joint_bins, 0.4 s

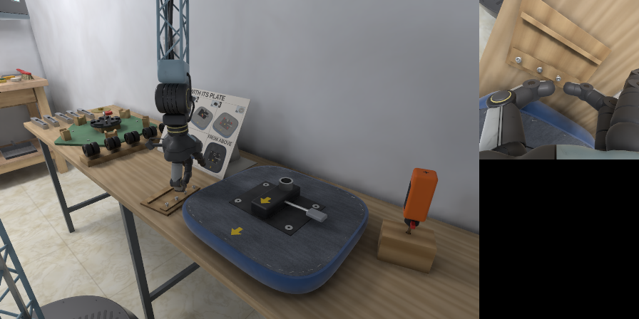R joints -24 78 -14 115 -47 -21 1, 504 78 828, 1 3 -100, 43 90 3, 13, tips 0 -19 158, 30 122 160, 0 17 160, -30 124 157. Torso joints 849. Base. Camera 424 -736 1288, 28 86 -43, 95 -31 -2

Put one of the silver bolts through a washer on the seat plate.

127 136 128 122 131 126 127 21 128 128 128 128 128 128 128 128 128 128 128 128 128 128 128 128
